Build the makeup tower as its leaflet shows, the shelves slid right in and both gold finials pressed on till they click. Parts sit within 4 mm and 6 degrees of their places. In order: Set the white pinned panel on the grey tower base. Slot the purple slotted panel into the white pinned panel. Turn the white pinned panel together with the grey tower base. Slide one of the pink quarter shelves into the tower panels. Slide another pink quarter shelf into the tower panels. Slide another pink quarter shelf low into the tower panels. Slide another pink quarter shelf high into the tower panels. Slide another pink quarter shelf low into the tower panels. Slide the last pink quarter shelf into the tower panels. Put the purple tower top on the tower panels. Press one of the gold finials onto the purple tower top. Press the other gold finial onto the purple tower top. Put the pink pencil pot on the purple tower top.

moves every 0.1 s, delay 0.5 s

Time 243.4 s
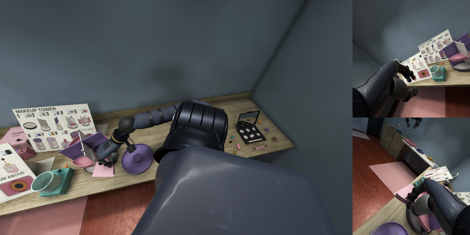C550 R420639300486598483413480455000t515538624i524551626m507553625r490542556l478542551e521603351 L374600216471590531562543434022t515471624i524435625m506435625r490459566l479461560e444613135 E427550

R501492515498522496500
R501494515498521497500
R498501513499519497500
R493508511499515498500
R486517508499508499500
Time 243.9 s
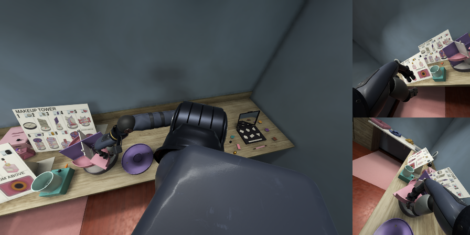C550 R418635308486598484401485496000t515538624i524551626m507553625r490542556l478542551e522610345 L374600216471590531562543434022t515471624i524435625m506435625r490459566l479461560e444613135 E427550

R482522504
R483519502
R486514502501500500500
R492507501
R498502500
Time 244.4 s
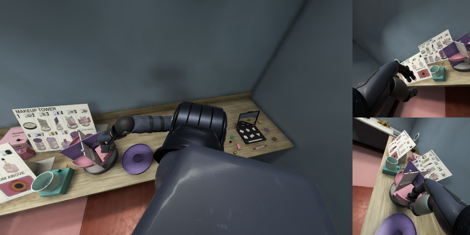C550 R415638315485598485404490526000t515538624i524551626m507553625r490542556l478542551e519617338 L374600216471590531562543434022t515471624i524435625m506435625r490459566l479461560e443613135 E427550

hold
hold
hold
hold
R499500501499503501500
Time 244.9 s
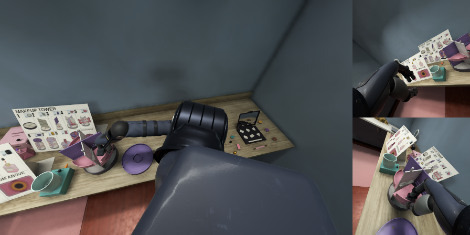C550 R409644316486598486404490527000t515538624i524551626m507553625r490542556l478542551e515619336 L374600216471590531562543434022t515471624i524435625m506435625r490459566l479461560e444613135 E427550

R497500502498506502500
R496500502498508503500
R497499502498508504500
R498499501499506503500
R498500500499504502500
R498500500500502501500
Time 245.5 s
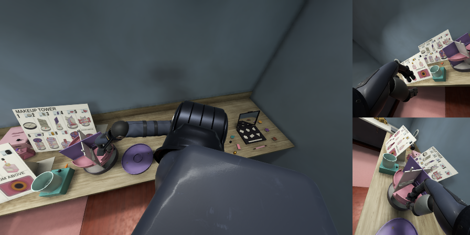C550 R408644316484598486405489530000t515538624i524551626m507553625r490542556l478542551e515620334 L374600216471590531562543434022t515471624i524435625m506435625r490459566l479461560e444613135 E427550

hold
R500500500
hold
hold
R497500501
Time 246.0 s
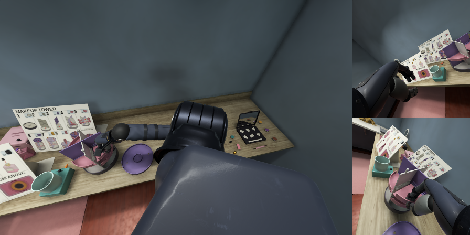C550 R407644317478596485410485540000t515538624i524551626m507553625r490542556l478542551e516623330 L374600216471590531562543434022t515471624i524435625m506435625r490459566l479461560e444613135 E427550

R494500501
R493500501
R493500501
R494500501
R495499500
R495499500
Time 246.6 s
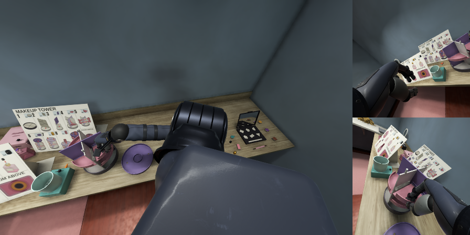C550 R405644317478596486410485540000t515538624i524551626m507553625r490542556l478542551e515623330 L374600216471590531562543434022t515471624i524435625m506435625r490459566l479461560e444613135 E427550

R495500501
hold
R499500500
Rt503515495i498491496m499493497r500501499
hold
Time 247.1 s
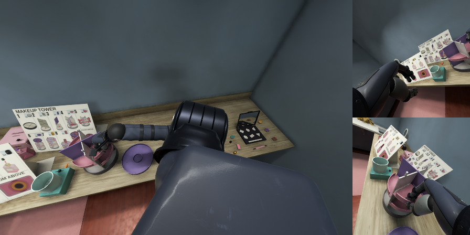C550 R402644317478596485410485540000t515538624i524551626m507553625r490542556l478542551e511623330 L374600216471590531562543434022t515471624i524435625m506435625r490459566l479461560e444613135 E427550

hold
Rt501508497i498495498m500497498
Rt500501500i499500500m501500500r500499500
Rt500499500i500502500m500502500
Rt500498500i500503500m500503500
Rt500497500i500504500m500504500
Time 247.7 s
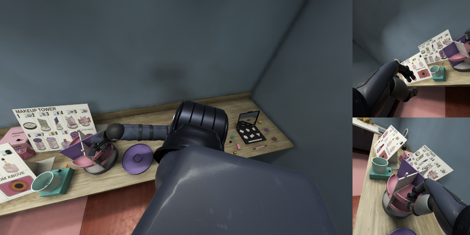C550 R401644318478596486410485540000t516538624i524550625m506553625r490543556l478542551e511623330 L374600216471590531562543434022t515471624i524435625m506435625r490459566l479461560e444613135 E427550

Rt500492500i500512500m500509500r500499502l500499501
Rt500491500i500512500m500509500r500499504l501497503
Rt500495500r500499507l500499504
Rl500499503
Rr500499504l500501504
Rr500500502l501499504
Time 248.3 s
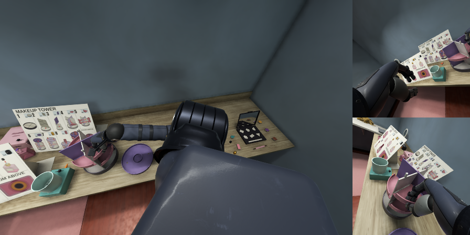C550 R401644318478596485410485540009t515533624i524556625m507558625r490542556l478542551e511623330 L374600216471590531562543434022t515471624i524435625m506435625r490459566l479461560e444613135 E427550

Rr500500502l501499504
Rr500500502
Rr500500502
hold
hold
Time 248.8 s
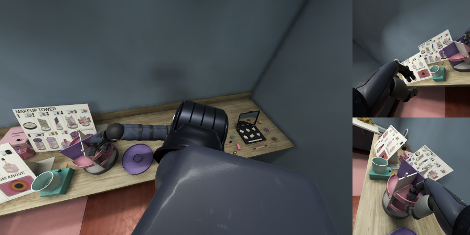C550 R401644318478596485410485540022t515528624i524565625m507565625r490540564l478540557e511623330 L374600216471590531562543434022t515471624i524435625m506435625r490459566l479461560e444613135 E427550

R500495500
R500486500
R504478500
R511475499
R519470498
R527465496
R524471497
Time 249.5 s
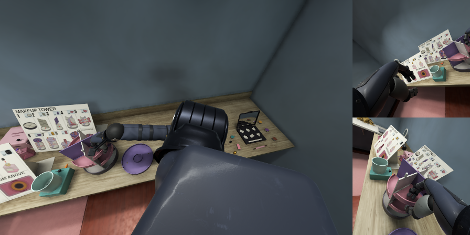C550 R401643318478596485410485540022t515528624i524565625m507565625r490540566l479539559e510623330 L374600216471590531562543434022t515471624i524435625m506435625r490459566l479461560e444613135 E427550

R512487498
hold
hold
hold
hold
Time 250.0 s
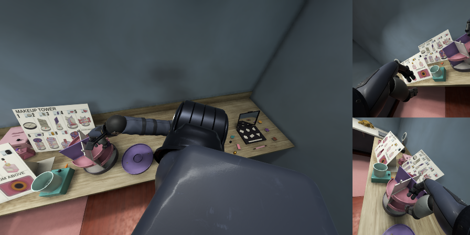C550 R410627316477596486410485540022t515528624i524566625m507565625r490540566l479539559e513620335 L374600216471590531562543434022t515471624i524435625m506435625r490459566l479461560e444613135 E427550

R506478500499500500500t500496500i500504500m499505500
R508459502498501500500t500493500i500507500m499507500
R500467511494506503500
R490484521489511507500
R486495526486514509500
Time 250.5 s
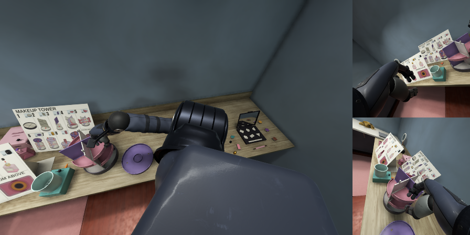C550 R412625316478596486410485540022t515528624i524566625m507565625r490540566l479539559e514619335 L374600216471590531562543434022t515471624i524435625m506435625r490459566l479461560e444613135 E427550

R486500527486514509500
R486502526486514509500
R485501526486515509500
R485502526486515508500
R485502527485515506500
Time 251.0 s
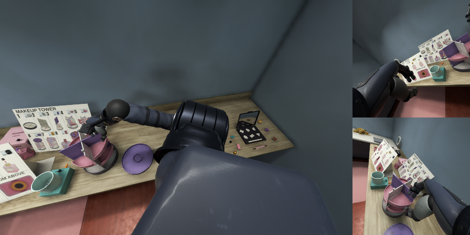C550 R410612322469592477416485552036t515522624i524572625m506572625r490540566l479539559e510619335 L374600216471590531562543434022t515471624i524435625m506435625r490459566l479461560e444613135 E427550

R485501527484514504500
R485501527484513504500
R485502527483513504500
R485502527483512504500
R485501528483513504500
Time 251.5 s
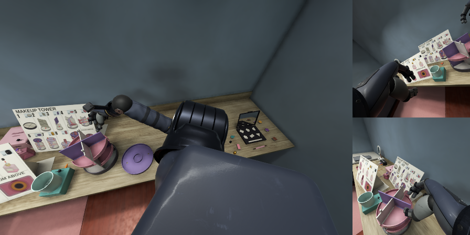C550 R401612336447577465436491576036t515521624i524572625m506572625r490540566l479539559e508625327 L374600216471590531562543434022t515471624i524435625m506435625r490459566l479461560e444613135 E427550

R486501531483514504500
R486502533484514505500
R485502535485514506500
R485502536486515507500
R486502538487516507500
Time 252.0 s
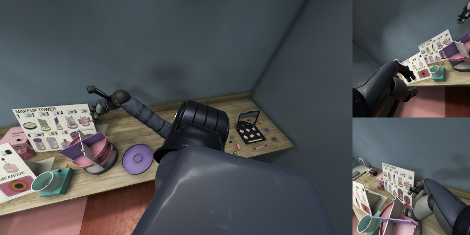C550 R392613351433560456456515588036t515521624i524572625m506572625r490540566l479539559e497626323 L374600216471590531562543434022t515471624i524435625m506435625r490459566l479461560e444613135 E427550

R486502539487516508500
R486506536488515509500
R489522527492511507500
R491537515496507504500
R487536504
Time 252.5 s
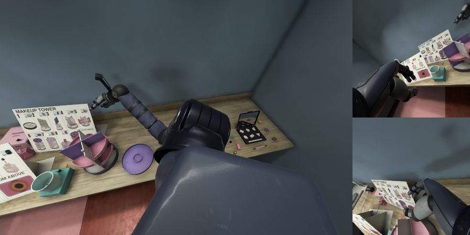C550 R384613370416539462477538590036t515521624i524572625m506572625r490540566l479539559e485623322 L374600216471590531562543434022t515471624i524435625m506435625r490459566l479461560e444613135 E427550

R482527497
R480516494
R482509494
R490503497
hold
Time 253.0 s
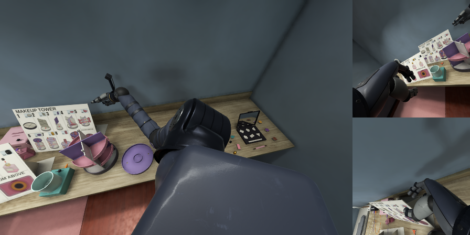C550 R376623385406523474489551586036t515521624i524572625m506572625r490540566l479539559e478622319 L374600216471590531562543434022t515471624i524435625m506435625r490459566l479461560e444613135 E427550

R501500500
hold
hold
hold
R493501498
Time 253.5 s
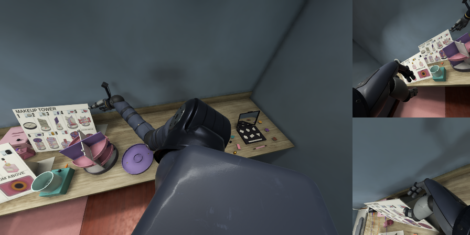C550 R368630383406523475489550586036t515521624i524572625m506572625r490540566l479539559e474620318 L374600216471590531562543434022t515471624i524435625m506435625r490459566l479461560e444613135 E427550

R486503496
R482503495499501501500e490493501
R482503495e493493504
R486503496e495495505
R491502497e497497504
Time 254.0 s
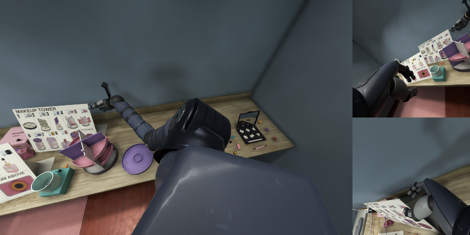C550 R368630383406523475489550586036t515521624i524572625m506572625r490540566l479539559e473620318 L374600216471590531562543434022t515471624i524435625m506435625r490459566l479461560e444613135 E427550

R495501499e499498503
hold
hold
hold
Rt500506500i500495500m500495500
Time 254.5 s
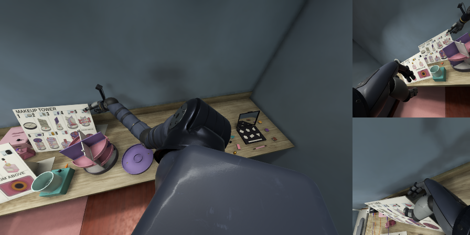C550 R359632380406522475489551586036t515521624i524572625m506572625r490540566l479539559e469617319 L374601216471590531562543434022t515471624i524435625m506435625r490459566l479461560e444613135 E427550

hold
Ri500495500
Rt500504500i500495500m500495500
Rt500504500i500495500
Ri500495500m500495500
Rt500504500i500494500m500495500
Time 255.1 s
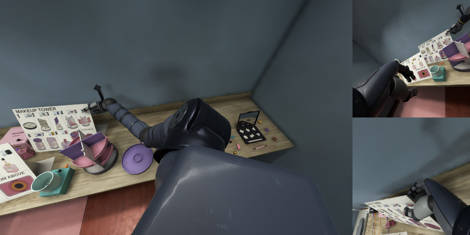C550 R358632380406522475490551586029t515525624i524569625m506568625r490540566l479539559e469616320 L374600216471590531562543434022t515471624i524435625m506435625r490459566l479461560e444613135 E427550

Rt500504500i500494500m500495500
Rt500504500i500494500m500495500
Rt500504500i500494500m501495500
Rt500504500i500494500m501495500
Rt500504500i500494500m500495500
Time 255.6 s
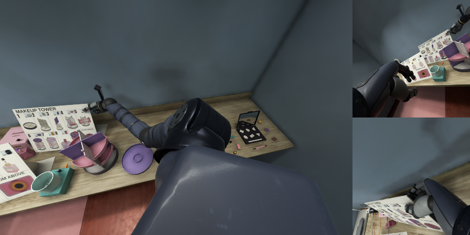C550 R358632380406522475490551586016t515531624i524562626m506562625r490540566l479539559e469616320 L374600216471590531562543434022t515471624i524435625m506435625r490459566l479461560e444613135 E427550

Rt500499500m500495500
Rt500504499i499498499m500499499
R502500503t500509497i498497498m500498498r500500498l500500498
R504500507500499500500t501514495i498496497m499497497r500500497l501500497
R507500511501498500500
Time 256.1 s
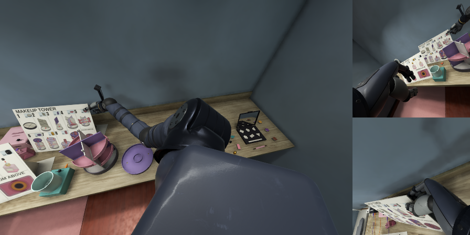C550 R358632380406522475489551586002t515536625i524552626m506553625r490540566l479539559e469616320 L374600216471590531562543434022t515471624i524435625m506435625r490459566l479461560e444613135 E427550

R507500513500497500500t501514496i499494498m499496499r500500497l501501497
R507501513500497500500i499493498r500500497
R507501513500498500500m500495498l500500498
R507501512500498500500r500500497l500500498
R507501511
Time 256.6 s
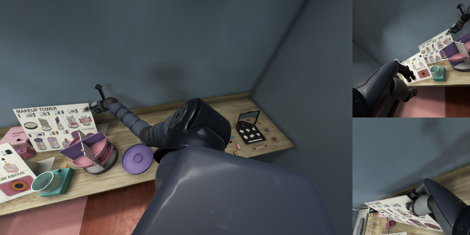C550 R360632383406522474488550586000t515538624i523551625m506551624r490540563l479539557e470616322 L374600216471590531562543434022t515471624i524435625m506435625r490459566l479461560e444613135 E427550

R505500508500499500500r500501497l500501498
hold
hold
R500500500r499501499l500501499
hold
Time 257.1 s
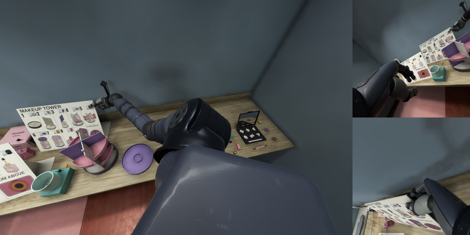C550 R363632389407522470485550585000t515537624i524550626m506551624r491540559l479540554e472613328 L374600216471590531562543434022t515471624i524435625m506435625r490459566l479461560e444613135 E427550

Rt500507498i499497499m500498499r500500499
Rt500499500i500499500m500499500r501499500l500499501
Rt500498500i500501500m500501500
Rt500497500i500503500m500503500
R500500500t500497500i501507501m500504500
Rt500493499i501513499m500509500r500500502l501500502
Rt500488500i501522499m500515501r499500504l500500502
Rt500492500i500516499r499499504l501498503
Rt500496500i499509500r499501504l501498503
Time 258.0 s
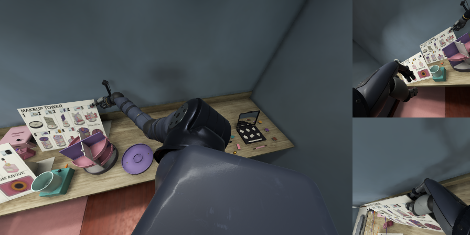C550 R364632390407522470484550585001t515535625i524550626m506552624r491540557l478540553e472613328 L374600216471590531562543434022t515471624i524435625m506435625r490459566l479461560e444613135 E427550

Ri499501500m500503500r500500504l501498503
Rl500500502
Rm500501500r500500502
R500500500r500500502l500500501
Rl500500501
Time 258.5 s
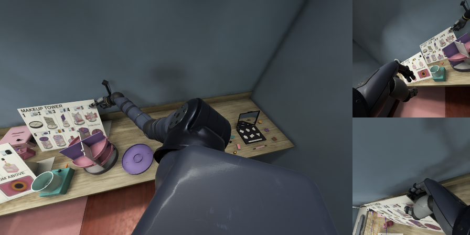C550 R364632390407522470484550585030t515524625i524570626m506567625r490540561l479539555e472613329 L374600216471590531562543434022t515471624i524435625m506435625r490459566l479461560e444613135 E427550

hold
Rl500501501
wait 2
R505498502
R515496505
R522495507
R525494507
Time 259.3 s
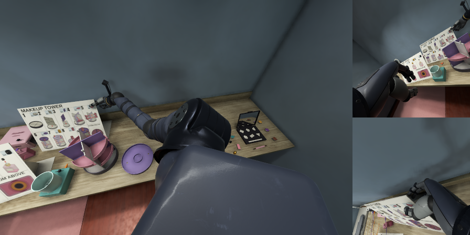C550 R364632390407522470484550585030t515524624i524569625m506569625r490540566l479539559e472613329 L374600216471590531562543434022t515471624i524435625m506435625r490459566l479461560e444613135 E427550

R528492505500499500500
R531491501500499499500
R532495491504498496500
R529504474508495491500
R521507471508494491500
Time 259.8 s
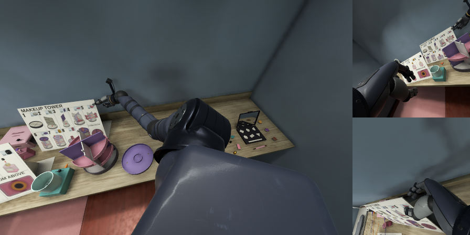C550 R372630392407522470484550585030t515524624i524569625m506569625r490540566l479539560e478616329 L374600216471590531562543434022t515471624i524435625m506435625r490459566l479461560e444613135 E427550

R509504484
R501502496501499499500
hold
hold
R510506481506497494500t500491500i500509500m500509500
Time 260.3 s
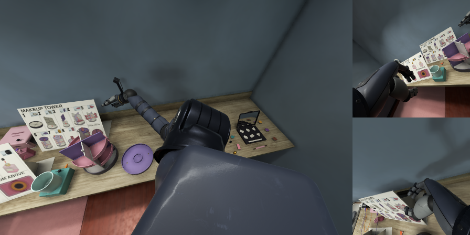C550 R388629385412534468484544588030t515524624i524569625m506569625r490540566l479539560e493623327 L374600216471590531562543434022t515471624i524435625m506435625r490459566l479461560e443613135 E427550

R519512462512493489500t500483500i500517500m500517500
R523515455515492488500t500478500i500522500m500522500
R523515456515492488500m500516500
R523516458515492488500t500491500
R524516459514492487500e530504488
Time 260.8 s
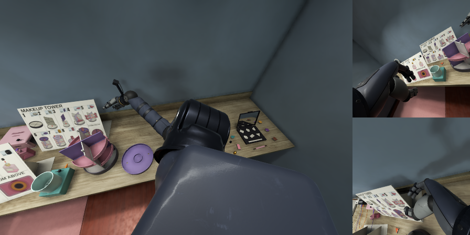C550 R391632378416543467484539591039t515520624i524574625m506574625r490540566l479539560e497624325 L374600216471591531562543434022t515471624i524435625m506435625r490459566l479461560e444613134 E427550

R525516461513492486500
R526515464513492485500
R526514467512492483500
R525514470510493483500
R524514473510494482500
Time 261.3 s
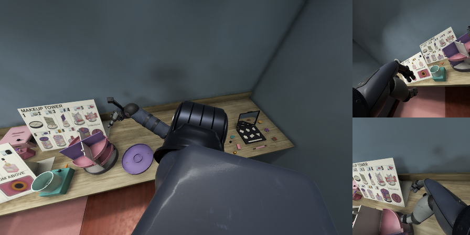C550 R404641357432567471478519596078t515500625i524593625m506593625r490540566l479539560e513630316 L374600216471590531562543434022t515471624i524435625m506435625r490459566l479461560e444613135 E427550

R524514474510494482500
R525513474510494482500e507498502
R525514474510494482500
R524520475510494482500
R522526476510494484500
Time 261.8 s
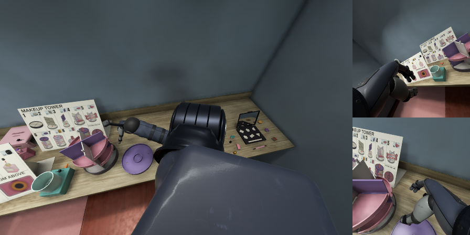C550 R419650340460590481469506595078t515500625i524593625m506593625r490540566l479539560e523630313 L374601216471590531562543434022t515471624i524435625m506435625r490459566l479461560e444613135 E427550

R516532482507496488500
R510535489504497493500
R505531495502498497500
R502523499501500499500e502500499
R500512500
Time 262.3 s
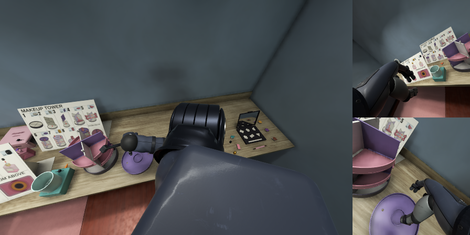C550 R433660327492600498459499591078t515500625i524593625m506593625r490540566l479539560e527630311 L374600216471590531562543434022t515471624i524435625m506435625r490459566l479461560e444613135 E427550

R500503500
hold
hold
hold
R500510500
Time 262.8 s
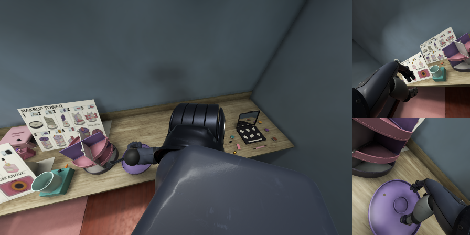C550 R436674324499600502457498590078t515500625i524593625m506593625r490540566l479539560e529630309 L374600216471590531562543434022t515471624i524435625m506435625r490459566l479461560e444613135 E427550

R499519500
R499521500
R500519500500500500500
R500517500
R500514500
R500508500
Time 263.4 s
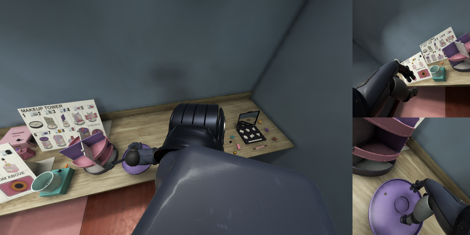C550 R436679324499600502457498590078t515500625i524593625m506593625r490540566l479539560e529630308 L374600216471590531562543434022t515471624i524435625m506435625r490459566l479461560e444613135 E427550

hold
hold
Rt500505500i500495500m500495500
hold
Ri500495500m500495500
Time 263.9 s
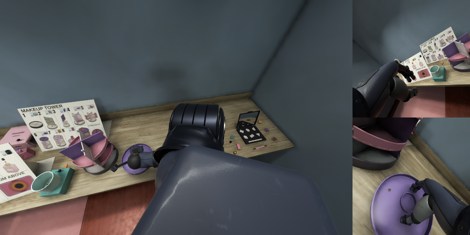C550 R436686324499600502457498590078t515500624i524593625m506593625r490540566l479539560e528631307 L374600216471590531562543434022t515471624i524435625m506435625r490459566l479461560e444613135 E427550

Rt501506500i500495500m500495500
Ri500495500m500495500
Rt501506500i500495500m500495500
Rt500507500i500495500m500495500
Rt500507500i500495500m500495500
Rt500507500i500499500m500495500
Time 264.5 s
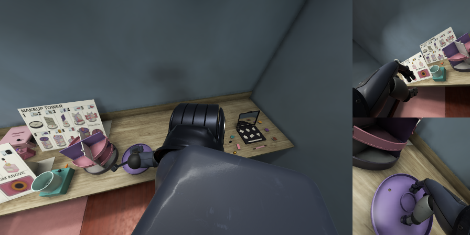C550 R436686324499600502457498590072t514501624i524587625m506588625r490540566l479539560e528631307 L374600216471590531562543434022t515471624i524435625m506435625r490459566l479461560e443613135 E427550

Rt500508501m500499500
Ri500501500m500501500
hold
hold
hold
hold
